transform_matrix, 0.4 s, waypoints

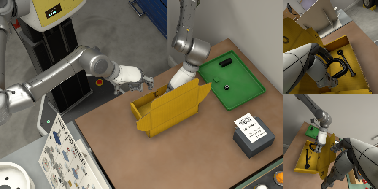R 566 -31 327, 0 0 -100, 55 84 0, 104, tips 9 -10 133, 26 112 135, 7 113 135, -11 43 72. L 600 163 109, 0 0 -100, -7 100 0, 63, tips 12 -10 134, 26 -90 135, 7 -90 135, -11 -47 60. Base. Camera 1267 -539 1646, -42 33 -85, 68 73 -5
right matrix: -0.835 0.550 0.001 0.566 0.550 0.835 -0.001 -0.031 -0.002 0.000 -1.000 0.327; gripper: 0.104; thumb: 0.009 -0.010 0.133; index: 0.026 0.112 0.135; middle: 0.007 0.113 0.135; ring: -0.011 0.043 0.072
left matrix: -0.998 -0.070 0.001 0.600 -0.070 0.998 0.004 0.163 -0.001 0.004 -1.000 0.109; gripper: 0.063; thumb: 0.012 -0.010 0.134; index: 0.026 -0.090 0.135; middle: 0.007 -0.090 0.135; ring: -0.011 -0.047 0.060
base: 0.000 0.000 0.000

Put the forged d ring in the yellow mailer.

right matrix: -0.840 0.542 0.002 0.565 0.542 0.840 0.002 -0.031 -0.001 0.003 -1.000 0.327; thumb: 0.008 -0.010 0.133; index: 0.026 0.113 0.135; middle: 0.006 0.113 0.135
left matrix: -1.000 0.002 0.002 0.598 0.002 1.000 0.001 0.145 -0.002 0.001 -1.000 0.111; gripper: 0.049; thumb: 0.013 -0.036 0.131; index: 0.024 -0.078 0.134; middle: 0.007 -0.078 0.133; ring: -0.011 -0.046 0.060
